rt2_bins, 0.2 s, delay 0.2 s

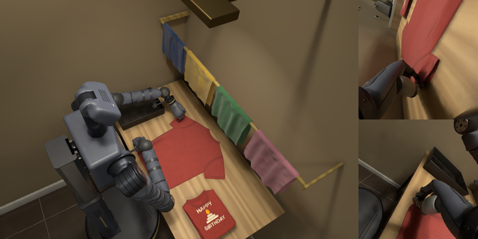R 250 121 816, 0 1 -100, 9 100 1, 0, tips 14 50 120, 22 56 125, 5 56 126, -12 50 121, -28 52 109. L 613 189 815, 43 -4 -90, 8 100 0, 0, tips 16 -40 123, 17 -54 124, 7 -45 63, -10 -43 56, -22 -42 51. Base. Camera -44 -658 2248, 36 47 -81, 83 -56 4

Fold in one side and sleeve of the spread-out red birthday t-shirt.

0 128 127 132 132 128 130 255 128 128 128 128 128 128 128 128 128 128 128 128 128 128 128 128 125 141 133 127 128 255 126 138 137 126 119 137 128 127 126 128 128 128 127 126 127 128 128 128
